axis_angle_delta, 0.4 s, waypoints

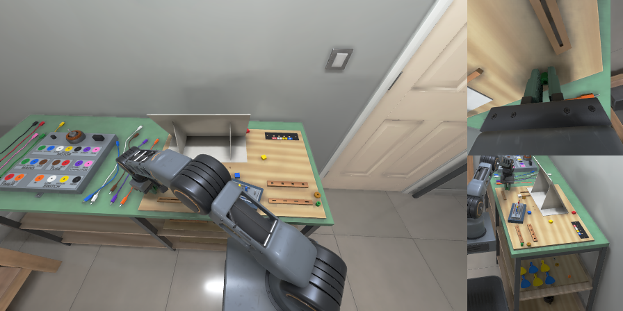R 358 512 25, 0 -1 -100, -94 33 -1, 13. Base. Head 2 50. Camera 17 170 661, 64 2 -77, 4 -100 0

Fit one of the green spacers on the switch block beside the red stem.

position: 1.4 -14.0 5.3; gripper: 0.0
base: 0.0 0.0 0.0
